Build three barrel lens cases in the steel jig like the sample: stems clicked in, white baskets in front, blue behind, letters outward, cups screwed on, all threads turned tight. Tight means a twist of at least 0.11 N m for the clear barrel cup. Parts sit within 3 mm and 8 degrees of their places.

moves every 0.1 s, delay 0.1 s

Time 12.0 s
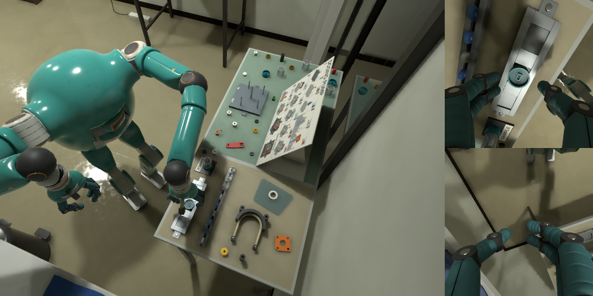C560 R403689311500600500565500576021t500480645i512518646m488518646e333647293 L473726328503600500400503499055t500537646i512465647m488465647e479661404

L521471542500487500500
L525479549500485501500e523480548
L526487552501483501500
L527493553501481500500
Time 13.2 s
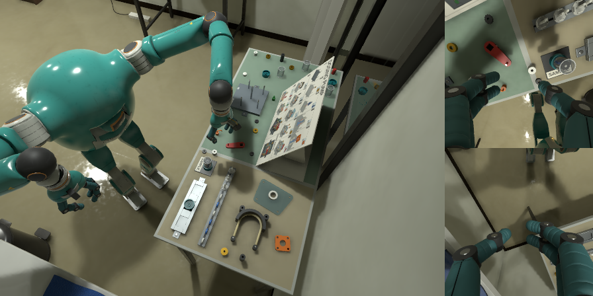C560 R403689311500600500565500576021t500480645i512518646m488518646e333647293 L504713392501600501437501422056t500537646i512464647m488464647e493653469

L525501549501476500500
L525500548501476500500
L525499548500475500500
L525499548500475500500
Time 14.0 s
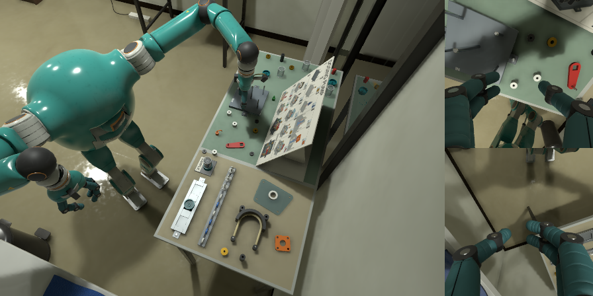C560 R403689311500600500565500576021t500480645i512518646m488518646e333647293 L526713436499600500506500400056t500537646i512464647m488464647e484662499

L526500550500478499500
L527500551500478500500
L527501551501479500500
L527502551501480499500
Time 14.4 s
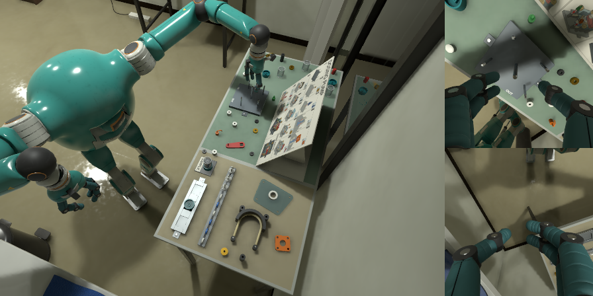C560 R403689312500600500565500576021t500480645i512518646m488518646e333647293 L537713458499600500539500408056t500537646i512464647m488464647e479664506

L527505552500481499500
L526509551500483499500
L525514548500485500500
L522519540500488500500
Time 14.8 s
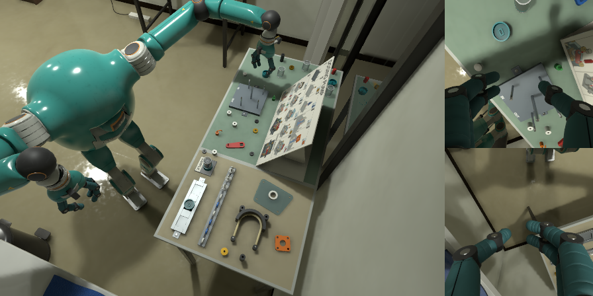C560 R403689312500600500565500576021t500480645i512518646m488518646e333647293 L548716481500600499563500423056t500537646i512464647m488464647e478664507

L517523532501491499500
L511524521501493499500
L506523513500495500500
L503518506500497500500
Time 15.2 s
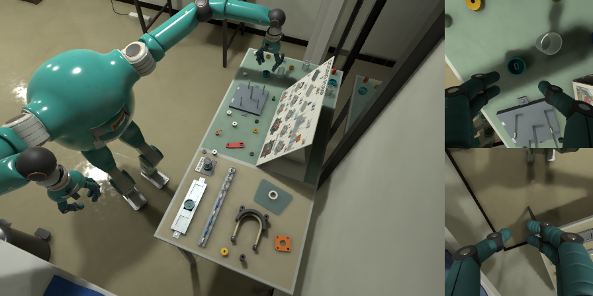C560 R403689311500600500565500576021t500480645i512518646m488518646e333647293 L554726494500600500573500432056t500537646i512464647m488464647e481666505

L501512502
hold
L500501500
hold
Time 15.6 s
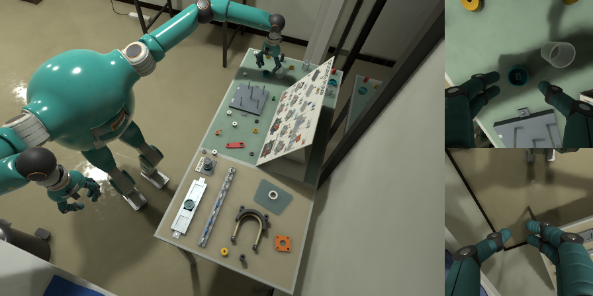C560 R403689311500600500565500576021t500480645i512518646m488518646e333647293 L555731495500600500574500433056t500537646i512464647m488464647e481666504

hold
hold
L500506500t500495500i500505500m500505500
L500512500
L500514500t500495500i500505500m500505500
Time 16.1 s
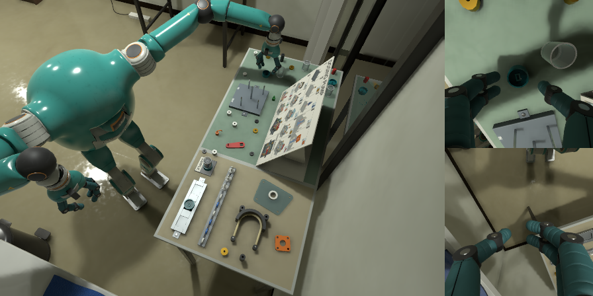C560 R403689311500600500565500576021t500480645i512518646m488518646e333647293 L555733495500600500574500433050t500534646i512467647m488467647e481666504

L500514500t500495500i500505500m500506500
L500511500t500494500i500506500m500506500
L499507500t500494500i500506500m500506500
Lt500494500i500506500m500506500
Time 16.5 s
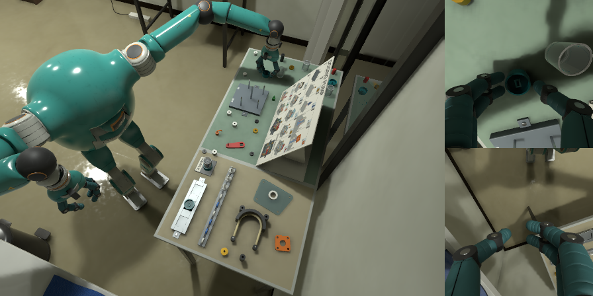C560 R403689311500600500565500576021t500480645i512518646m488518646e333647293 L555738495500600500574500433037t500528646i512474647m488474647e481667504

Lt500494500i500506500m500506500
Lt500494500i500506500m500506500
Lt500497499i500502499m500502499
Lt500492497i500506498m500506498
Lt500487495i500510496m500509496
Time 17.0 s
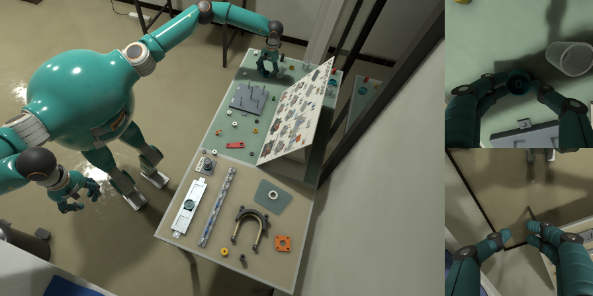C560 R403689311500600500565500576021t500480645i512518646m488518646e333647293 L555738495500600500574500433031t500525646i512476647m488477647e481667504

L500499500t500486495i500511497m500511497
L500493500i500511497m500511497
L500486499t500486496
L499475497500499499500
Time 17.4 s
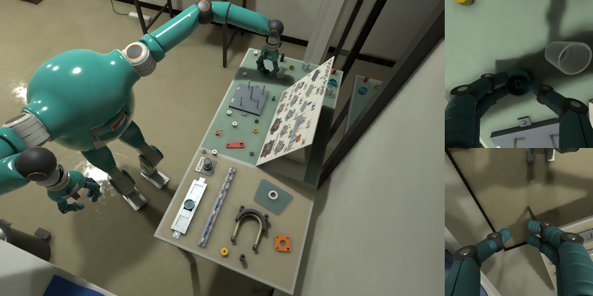C560 R403689311500600500565500576021t500480645i512518646m488518646e333647293 L555735495500600500574500433029t500524645i512477647m488478647e481666504

L497465493
L492458483
L487456472
L481462461
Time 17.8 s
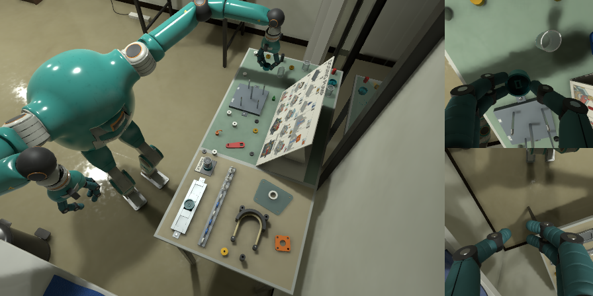C560 R403689311500600500565500576021t500480645i512518646m488518646e333647293 L551718488501600500575499434029t500524646i512477647m488478647e478664507

L476471452501499501500
L474480447
L473488445500499500500
L472495444499499500500
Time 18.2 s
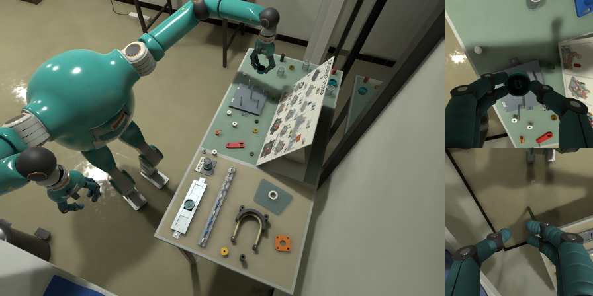C560 R403689311500600500565500576021t500480645i512518646m488518646e333647293 L541708465501600501576500435029t500524646i512477647m488478647e479663506

L471499444499499501500
L471500444
L472500444500499501500
L472501444e514494475
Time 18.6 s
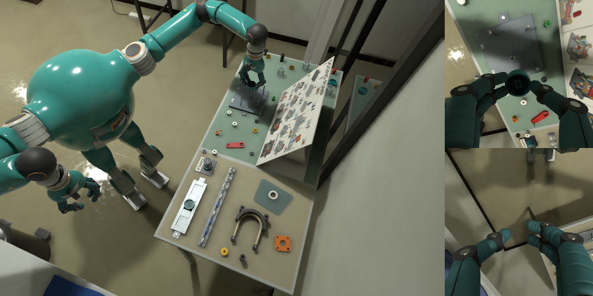C560 R403689311500600500565500576021t500480645i512518646m488518646e333647293 L529707440500600501576500436029t500524646i512477647m488478647e484662499

L472501444499499501500
L472499443499498500500
L471501444
L472500444
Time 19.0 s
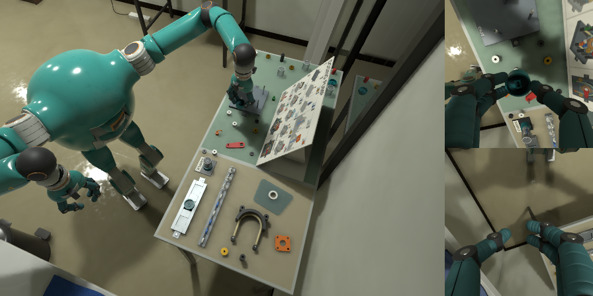C560 R403689311500600500565500576021t500480645i512518646m488518646e333648293 L516707415500600501578500437029t500524646i512477647m488478647e491659484

L472500444499499501500e511491457
L472500444
L473500444500499500500
L472501444500498500500
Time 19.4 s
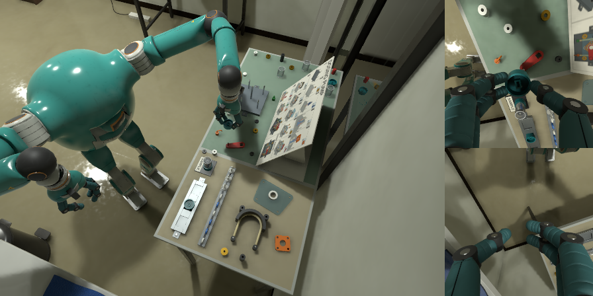C560 R403689312500600500565500576021t500480645i512518646m488518646e333647293 L505707390500600501579501438029t500524646i512477647m488478647e495656463

L472500444
L472500445499499500500e495495447
L472500444e491496447
L473500444499499500500e487498446
